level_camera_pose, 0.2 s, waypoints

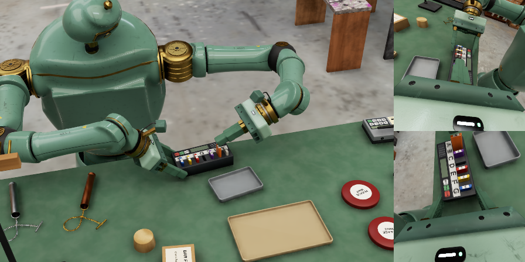R -90 920 992, 67 71 21, 30 0 -95, 70. L 23 860 1011, -87 40 -27, -30 -1 95, 0. Camera 1801, -3 63 77, 100 4 0
R477730498567571521530500405070 L506715503413540473470499595000

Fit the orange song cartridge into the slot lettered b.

R477730498567571521530500405059 L506716503413540473470499595000
